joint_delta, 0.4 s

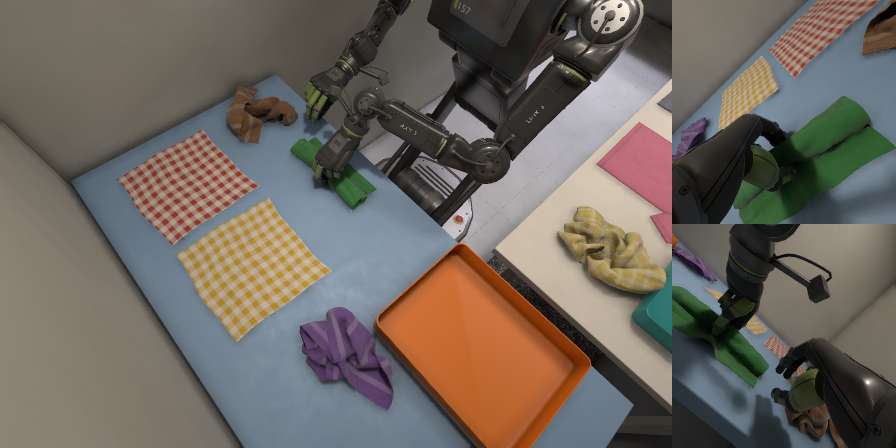R joints -26 29 -13 128 -22 -30 38, 396 -210 59, 58 0 -82, 80 18 57, 21, tips 15 29 125, 24 65 125, 6 64 125, -10 40 66, -21 39 59. L joints 41 3 -67 87 7 -86 67, 467 -64 18, -4 0 -100, -100 0 4, 24, tips 15 -30 123, 24 -69 125, 6 -68 124, -10 -42 59, -22 -41 53. Torso joints 440. Base. Camera 869 363 830, -34 -32 -88, -76 65 5

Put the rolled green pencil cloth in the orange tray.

R500500500500500500500499t500499500i500501500m500499500r500500500l501500500 L499500500498500501500480t500494499i500505500m500505500r500499499l500500500 B500500500
